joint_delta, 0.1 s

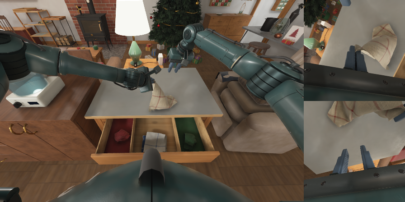R joints 86 19 -74 55 79 -78 25, 667 -117 1005, 30 22 -93, -18 97 17, 30. L joints 104 20 -122 94 -145 35 29, 611 -3 970, 73 -38 -57, -67 -21 -71, 2. Torso joints 389. Base. Head 0 45. Camera 111 0 1319, 71 0 -71, 0 -100 0

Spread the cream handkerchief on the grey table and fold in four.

R494514515502518498494500 L526501493503546485476498 B500500500
